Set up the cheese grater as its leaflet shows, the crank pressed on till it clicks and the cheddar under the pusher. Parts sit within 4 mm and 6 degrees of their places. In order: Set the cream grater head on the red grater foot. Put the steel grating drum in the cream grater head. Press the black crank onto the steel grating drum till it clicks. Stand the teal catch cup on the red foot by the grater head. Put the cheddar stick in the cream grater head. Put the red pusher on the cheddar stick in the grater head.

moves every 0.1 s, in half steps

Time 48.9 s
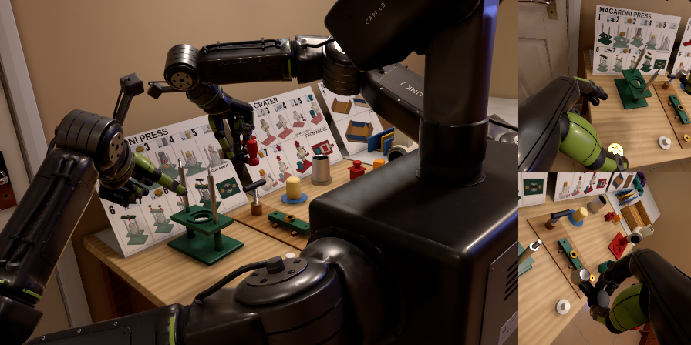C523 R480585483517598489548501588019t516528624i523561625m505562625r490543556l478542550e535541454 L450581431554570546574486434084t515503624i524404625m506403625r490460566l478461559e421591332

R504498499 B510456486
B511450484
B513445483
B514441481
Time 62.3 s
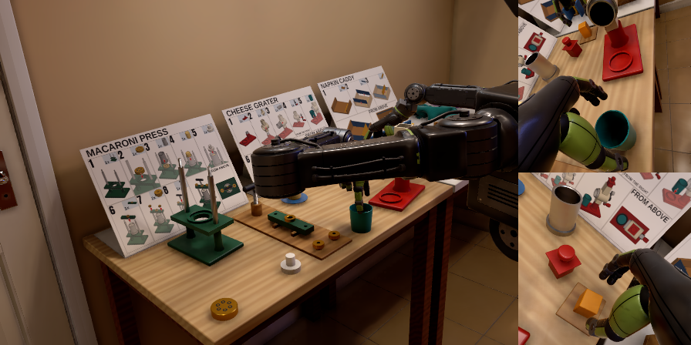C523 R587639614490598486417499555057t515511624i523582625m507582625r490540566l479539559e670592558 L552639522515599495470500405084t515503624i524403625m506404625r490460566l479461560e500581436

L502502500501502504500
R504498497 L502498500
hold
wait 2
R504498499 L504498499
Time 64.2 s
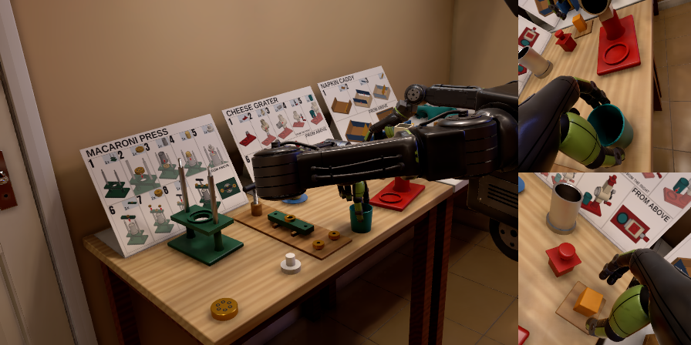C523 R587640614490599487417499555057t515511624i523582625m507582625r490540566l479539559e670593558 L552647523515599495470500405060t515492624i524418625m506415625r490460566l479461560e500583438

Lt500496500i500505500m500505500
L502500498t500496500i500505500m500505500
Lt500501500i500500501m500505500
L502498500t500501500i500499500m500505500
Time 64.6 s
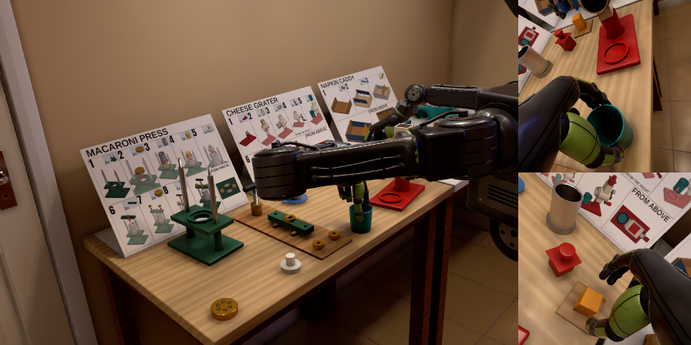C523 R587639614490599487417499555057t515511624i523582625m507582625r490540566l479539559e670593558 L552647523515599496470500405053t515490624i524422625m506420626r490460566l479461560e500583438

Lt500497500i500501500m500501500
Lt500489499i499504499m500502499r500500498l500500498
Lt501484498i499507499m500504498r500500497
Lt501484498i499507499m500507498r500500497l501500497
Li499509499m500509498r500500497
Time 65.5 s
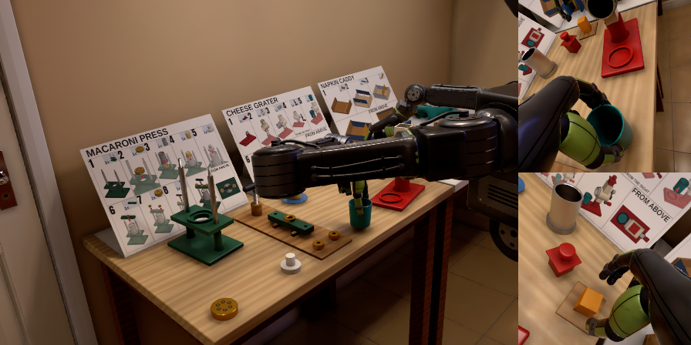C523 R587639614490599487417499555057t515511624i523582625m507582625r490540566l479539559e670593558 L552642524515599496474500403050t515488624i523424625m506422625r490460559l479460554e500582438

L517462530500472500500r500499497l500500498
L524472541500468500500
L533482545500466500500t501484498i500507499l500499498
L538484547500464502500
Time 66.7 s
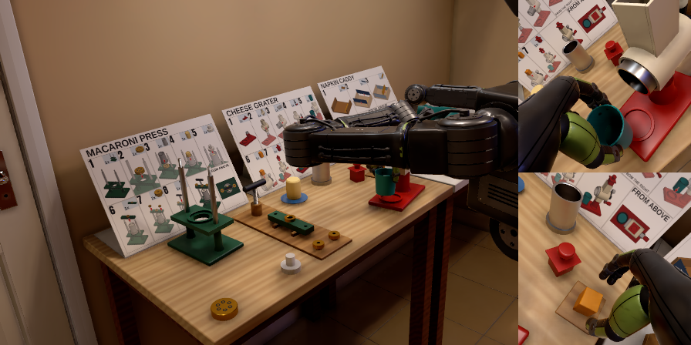C523 R587640614490599487417499555057t515511624i523582625m507582625r490540566l479539559e670593558 L576635551513599507549500413050t515488624i524424625m506422625r490457556l478458551e516585482

L533520531500472502500
L524518523500482500500
L512514512500490500500
hold
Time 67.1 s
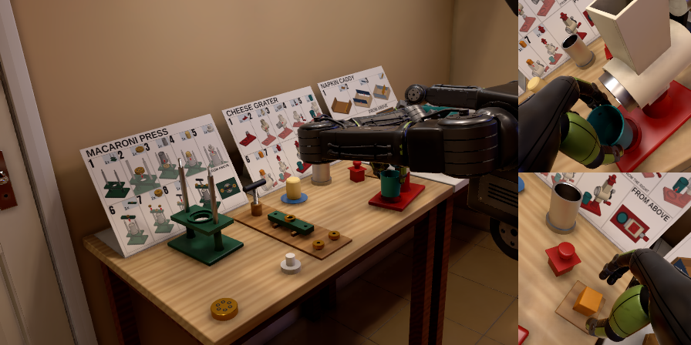C523 R587640614489599487417499555057t515511624i523582625m507582625r490540566l479539559e670593558 L581639556512599509559500419050t515488624i524424625m506422625r490457556l478458551e524588491

L500500498502500500500
hold
hold
hold
Lt502484498m500507499
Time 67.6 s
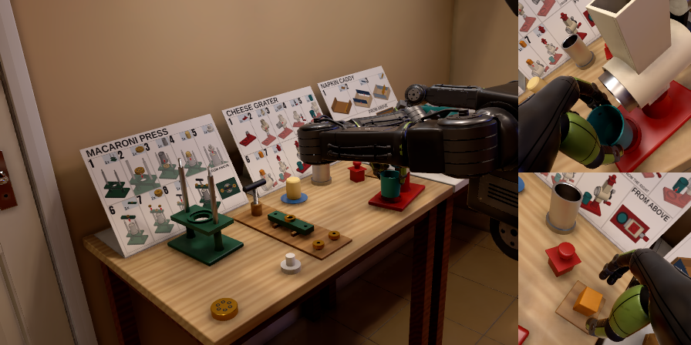C523 R587640614489599487417499555057t515511624i523582625m507582625r490540566l479539559e670593558 L581639556512599509559500419050t515488624i524424625m506422625r490457556l478458551e524588491

hold
L497496496
hold
L500498498
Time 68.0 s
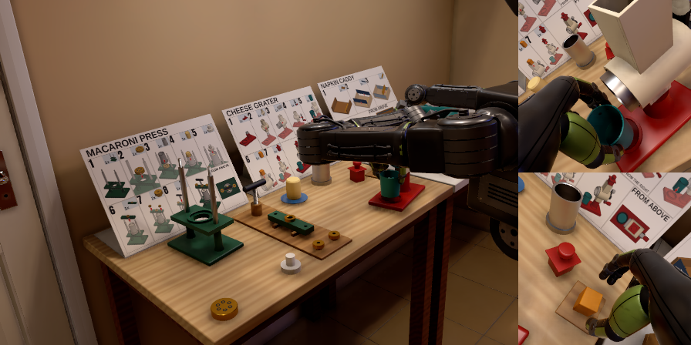C523 R587639614489599487417499555057t515511624i523582625m507582625r490540566l479539559e670593558 L580639556512599509559500419050t516488624i524423625m506422625r490457556l478458551e524588490

hold
hold
L502502500
L502506502
L503508504500500502500
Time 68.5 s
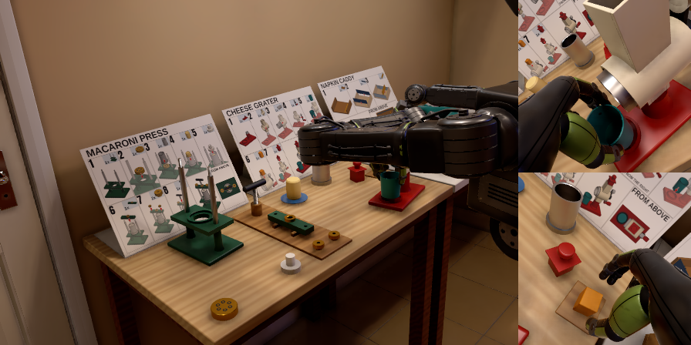C523 R587639614489599487417499555057t515511624i523582625m507582625r490540566l479539559e670593558 L581640557512599509559500419050t516488624i524423625m506422625r490457556l478458551e525589491

L505506503
L502506502
L502508500
L502510498
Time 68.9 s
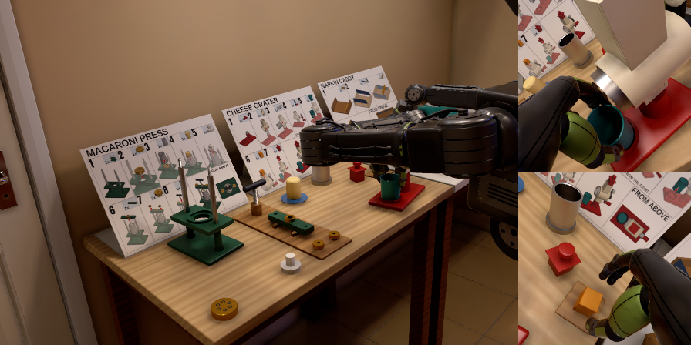C523 R587640614489599487417499555057t515511624i523582625m507582625r490540566l479539559e670593558 L581642557511599509559501419050t516488624i524423625m506422625r490457556l478458551e526590491

L502510498
L500508498
L500504498
hold
L500498498
hold
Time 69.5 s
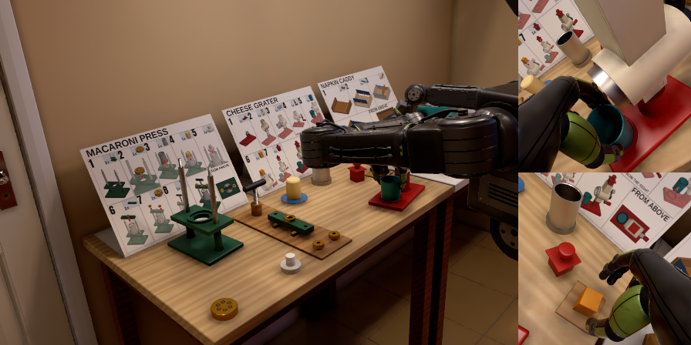C523 R587640614489599487417499555057t515511624i523582625m507582625r490540566l479539559e670593558 L581643557511599509559501419050t516488624i524423625m506422625r490457556l478458551e526591491

hold
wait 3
R495504495t500505500i500495500m500495500 L500496498t500492499i499505499m500504499
R493512491 Lt500499500i500501500m500501500
R493520491t500505500i500495500m500495500 L500496498t500502500i500498500m500498500
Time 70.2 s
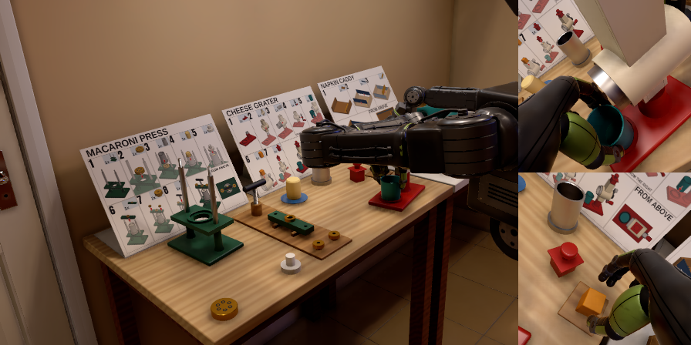C523 R586642613489599486417499555048t515515624i523578625m507578625r490540566l479539559e670593558 L581643557511599509559501419052t515490624i524423625m506421626r490457556l478458551e526591491

R497522494t500504500i500495500m500495500 Lt500503500i500496500m500496500
R501518496t500504500i500495500m500495500 Lt500508500i500488500m500490500r500501502l500501501
R502510498t500504500i500495500m500495500 L500494498t500512500i500485500m500486500r500502504l500502504
R502506498t500504500i500495500m500495500 L499486496t500508500m500490500r500503505l501503504
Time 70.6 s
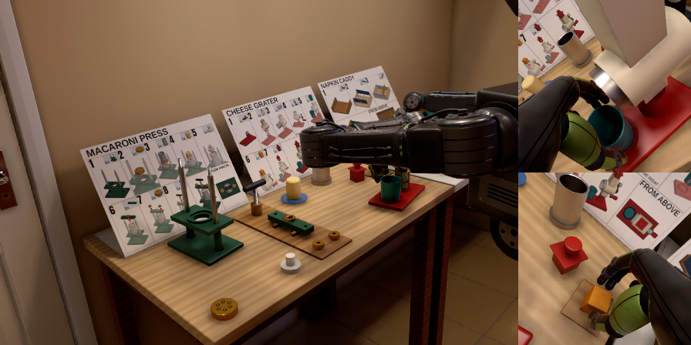C523 R586645613489599487417499555038t515519624i523572625m507572625r490540566l479539559e669595557 L581643557511599509559501419075t515499624i524409625m506409626r490459559l478460553e526591491

Rt500504500i500495500m500495500 L497474494t500503500r500501506l501501505
R502500498t500504500i500495500m500495500 L489466496i499499500
Rt500504500i500495500m500495500 L480466501r500499503l500500503
Rt500504500i500495500m500495500 L455470509r500500502l500501502
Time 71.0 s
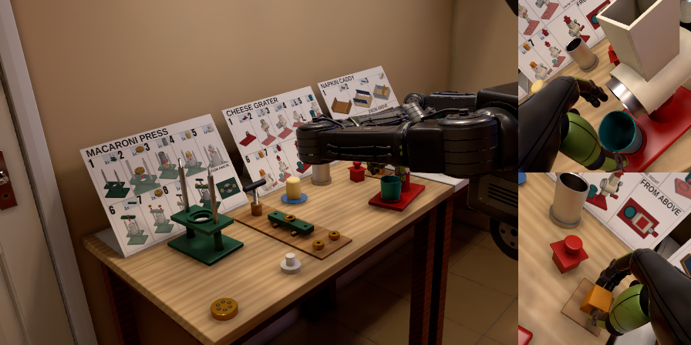C523 R586646613489599487417499555029t515523624i524566626m507566626r490540566l479539559e669596557 L578636557511599509559501419079t515500624i523406625m506407626r490459564l478461558e524588490

R500498498t500502500i500499500m500499500 L432476519r500500502l500500502
Rt500507499i500498499m499498499r500500499l500500499 L417486523
Rt501512497i499496498m499496497r500500497l500500497 L413496526500498502500r500501501e468488464
Rt501513497i499495499m500495498l501500497 L415510523e475494469
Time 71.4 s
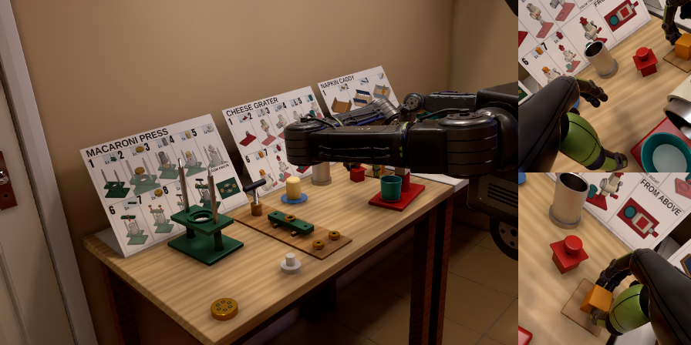C523 R586646613490599487417499555027t515524624i523566625m506566625r490540564l479539557e669596557 L559634563511599509559501420079t515500624i523406625m506407626r490460566l478461559e517585483

Rt501513497i499493498m500493498r500500497 L426522521
Rr500500497l501501498 L448524514
Rl500500498 L469516507
Rr500500497l500500498 L486508502
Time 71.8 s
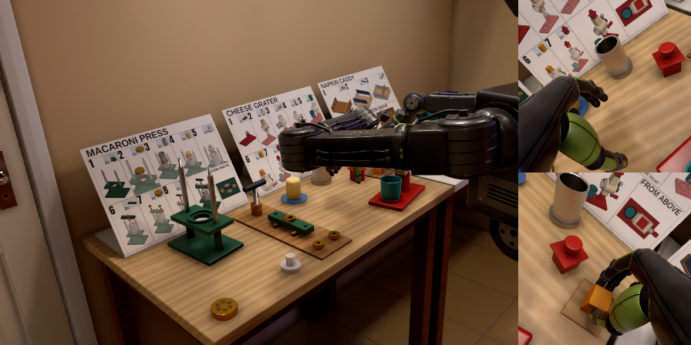C523 R586646613490599487417499555026t515524624i523566625m506566625r490540561l479539554e669596557 L549639565511599509560501420079t515500624i523406625m506407626r490460566l478461559e514586478

Rl500500498
Rr500501497l500501498
hold
R502494498
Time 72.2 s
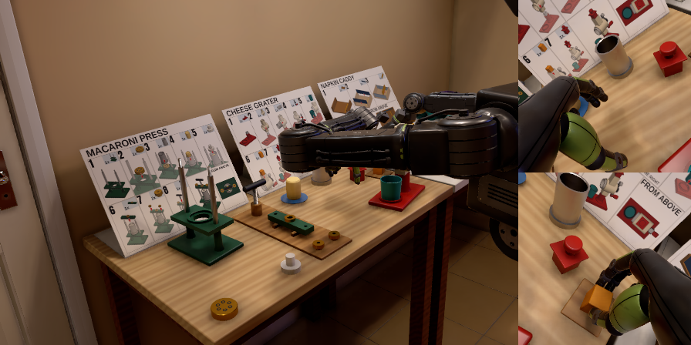C523 R586646613490599487417499555026t515524624i523566625m506566625r490541558l478540552e669596557 L549639565510599509560501420079t515500624i523406625m506407626r490460566l478461559e514587478

R502482498r500501499l500501499
R501462496
R504436485
R506414471500502500500r500501499l500501499
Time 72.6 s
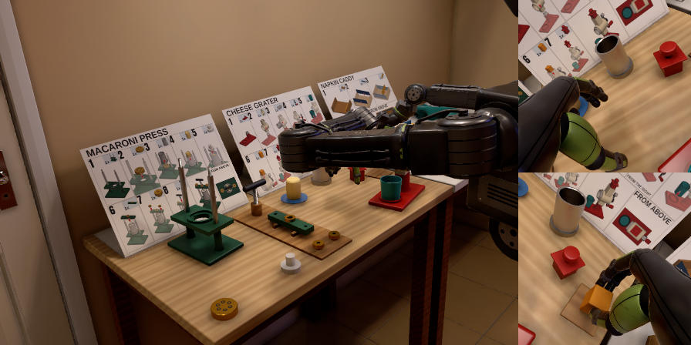C523 R586636611489599487417499555026t515524624i523566625m506566625r490541557l478541551e671593558 L549639565511599509560501420079t515500624i523406625m506407626r490460566l478461559e514587478

R508404458500504500500e540456510
R509402452502504500500e540452508
R509402450500504500500e531454505
R509402450500504500500e527458502
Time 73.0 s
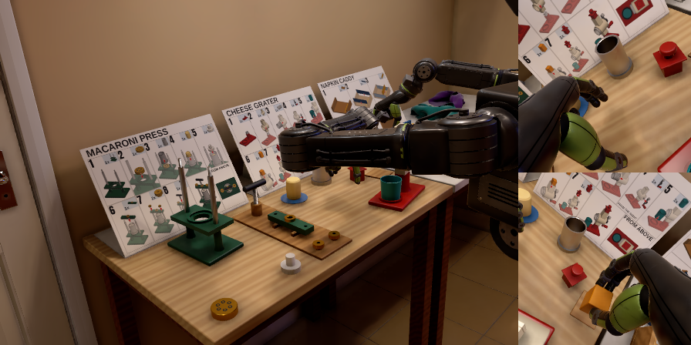C523 R588616601489599488419498558026t515524624i523566625m506566625r490542556l478542551e681583560 L549639565510599509560501420079t515500624i523406625m506407626r490460566l478461559e514586478

R509400450e522456501
R509400450500502500500e514454500
R509402450498504500500e512456498
R508406446498504500500e510454497
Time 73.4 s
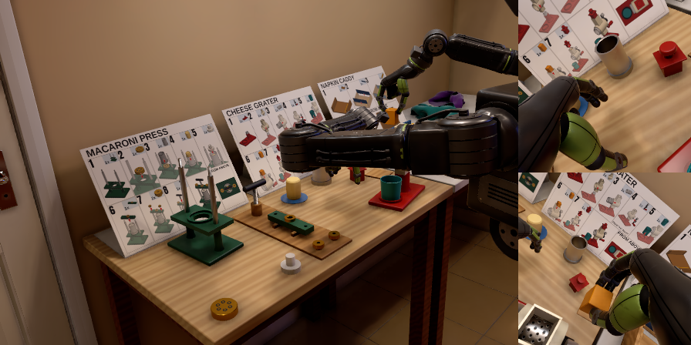C523 R590595590488599488420498560026t515524624i523566625m506566625r490542556l478542551e685574560 L549639565510599509560501420079t515500624i523406625m506407626r490460566l478461559e514587478

R509420440500502500500e512462496
R510442434500502500500
R510478434
R511514438500502500500
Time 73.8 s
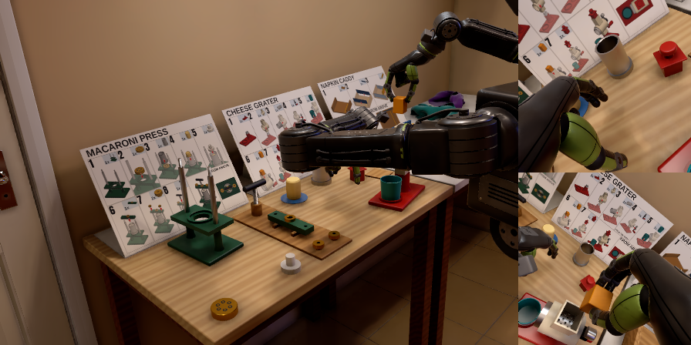C523 R593587576488599489421498561026t515524624i523566625m506566625r490542556l478542551e689568559 L549639565510599509560501420079t515500624i523406625m506407626r490460566l478461559e514586478

R508526458
R505524479
R501514494
hold
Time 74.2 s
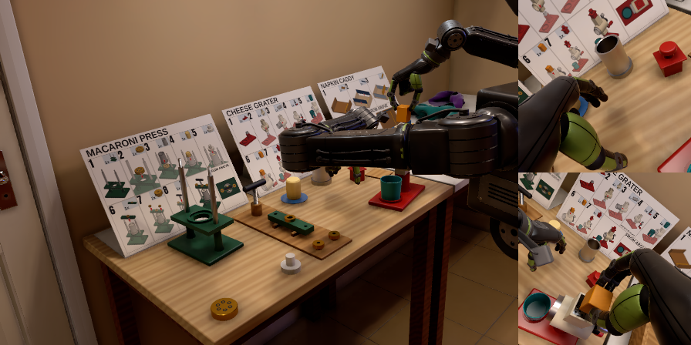C523 R594591572488599489421498562026t515524624i523566625m506566625r490542556l478542551e692570559 L549639565510599509560501420079t515500624i523406625m506407626r490460566l478461559e514587478

hold
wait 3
R501500496
R503504495
R503508495500500498500
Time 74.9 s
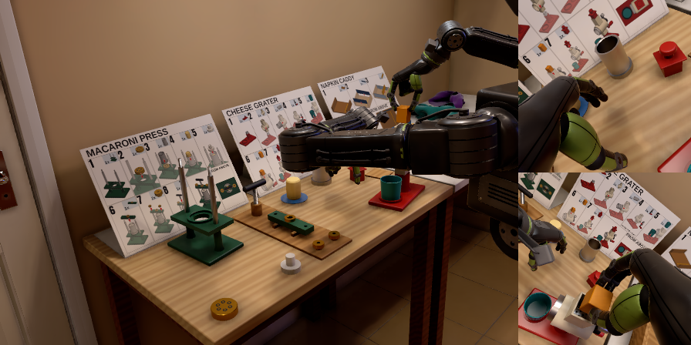C523 R594592572488599488421498561026t515524624i523566625m506566625r490542556l478542551e692571559 L549639565510599509560501420079t515500624i523406625m506407626r490460566l478461559e514586478

R503508493
R501508494500498498500
R501508496
R501510496
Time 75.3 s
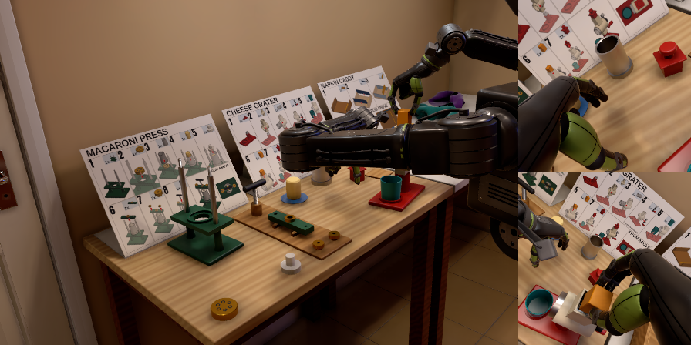C523 R594594571490599488421499561026t515524624i523566625m506566625r490542556l478542551e692572559 L549639565510599509560501420079t515500624i523406625m506407626r490460566l478461559e514586478

R502510498
R500508498
R500508498
R500510498t500513497i500494499r499501499
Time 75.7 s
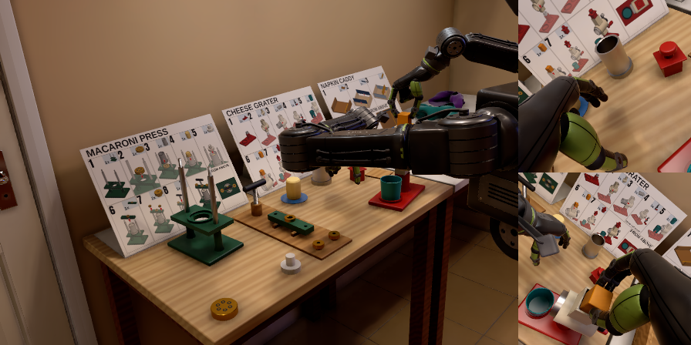C523 R594597571490599488421499561026t515524624i523566625m506566625r490542556l478542551e692573559 L549639565510599509560501420079t515500624i523406625m506407626r490460566l478461559e514587478

R502510498
R502508498
R502508498
R502508498
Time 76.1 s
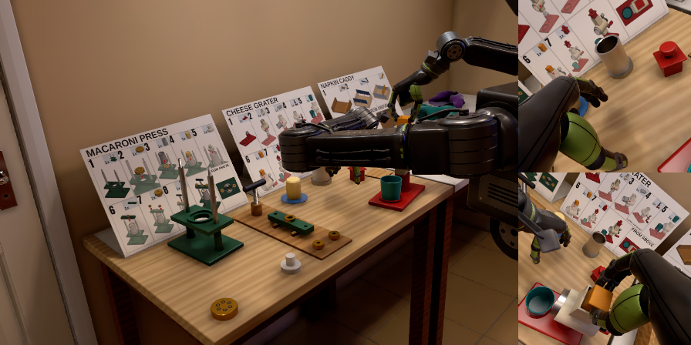C523 R594599571490599488421499561026t515524624i524566626m506566625r490543556l478542551e693574559 L549639565510599509560501420079t515500624i523406625m506407626r490460566l478461559e514587478

R502508498
R500506498
hold
hold
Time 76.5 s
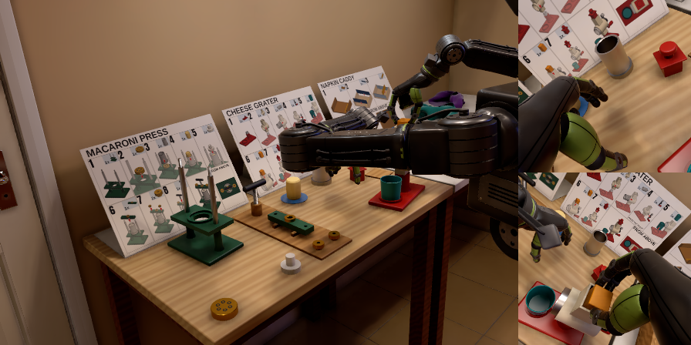C523 R594601571490599488421499561026t515524624i524566626m506566625r490543556l478542551e693575559 L549639565510599509560501420079t515500624i523406625m506407626r490460566l478461559e514587478

hold
R502496498
hold
hold
R500496498
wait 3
R502496498t501507499i499496499m500496499 Lt500489500i500511500m500510500
R502494498t500501500i500499500m500499500 Lt500487500i500512500m500512500
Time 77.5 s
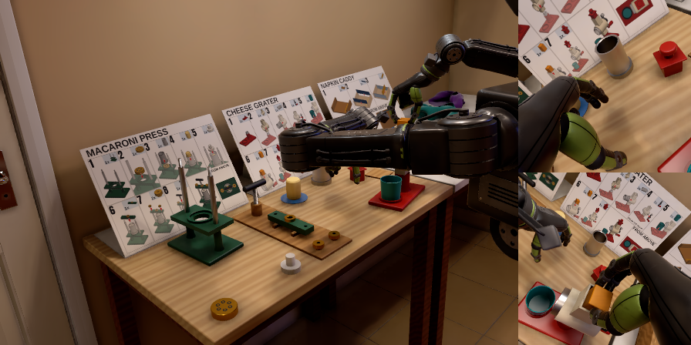C523 R594600571490599488421499561027t515524624i524566626m506566626r490543556l478542551e693575559 L549639565510599509560501420067t515495624i523413625m506412626r490460566l478461559e514587478

Rt500498500i500502500m500502500 Lt500488500i500511500m500511500
Rt500496500i500504500m500504500 Lt500496500i500501500m500502499
Rt500492500i500512500m500511500r500499502l500499501 Lt499498500i500502500m500502500
Rt500490500i500513500m500513500r500498504l500499503 Lt500498500i500502500m500503500
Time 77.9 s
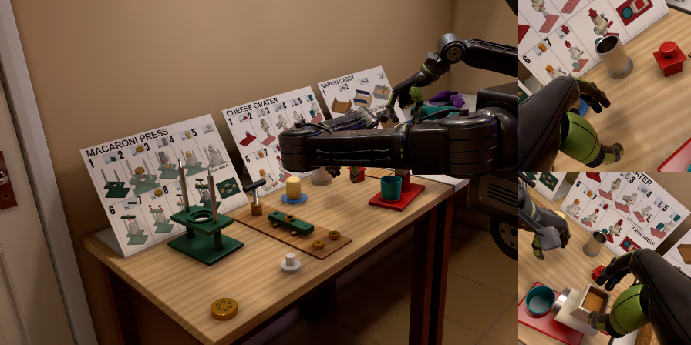C523 R594600571490599488421499561037t515519624i524571626m507571626r490543556l478542551e693575559 L549639565510599509560501420054t515487624i523418625m506418625r490460566l478461559e514587478

R502492502t500494500i500509500m500509500l501498506 Lt500499500m500502500
R509484509r500499506l501499504e506488499 L502498500t500495500i500502500m500502500e500498502
R524480527 L506494511t499500500i501500500m500499500
R542480546r500500504l500500502 L514490524t500501500
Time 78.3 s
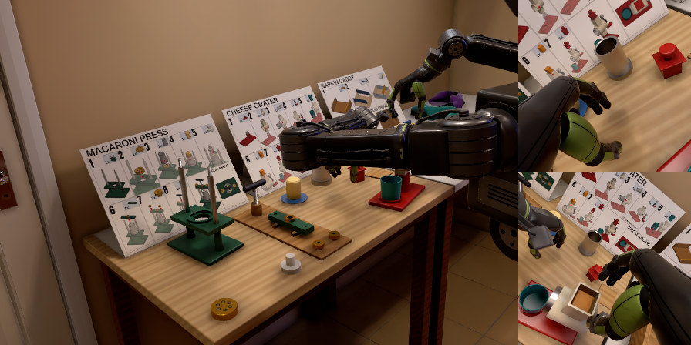C523 R596598574490599488421499561052t515513624i524580626m507580626r490541563l478540556e694573559 L549639566511599509560501420048t515484624i524421625m506421625r490460566l478461559e514586479

R556478562 L526484549500498500500i500499500
R564478571498500502500r500500502l500500502 L533482570500496500500
R564478575 L541480583500494500500
R564478573r500500501l501500501 L542480587502494500500
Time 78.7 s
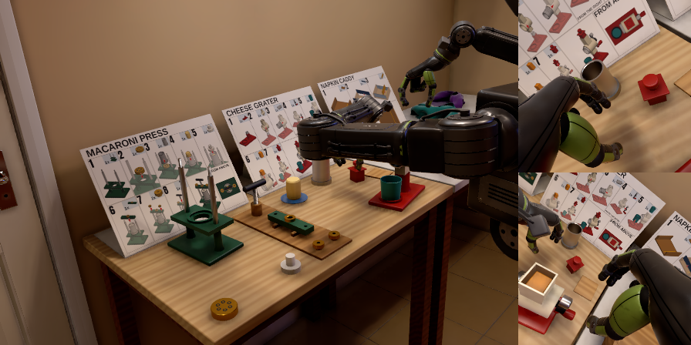C523 R610593592488599487421498561052t515513624i524580626m507580626r490541565l478540558e701573557 L557635583511599509562501422051t515486624i524420625m506420625r490460566l478461559e524585491

R561478569 L542482587502496498500
R554478564500500500500 L541486583502496498500e589492563
R542484548l500499501 L536496575502496500500e589492553
R525488529 L528506561502496502500
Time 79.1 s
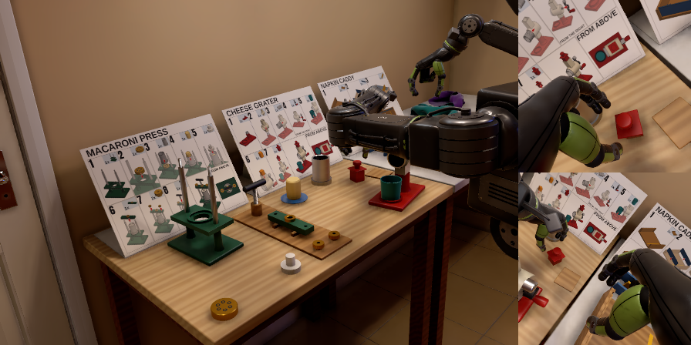C523 R621589605488598487421498561052t515513624i524580626m507580626r490541566l478539559e703572556 L565634601511599509564500423051t515486624i524420625m506420625r490460566l478461559e542584504

R510494511 L518516536
L506520513502498500500
L498514500
hold
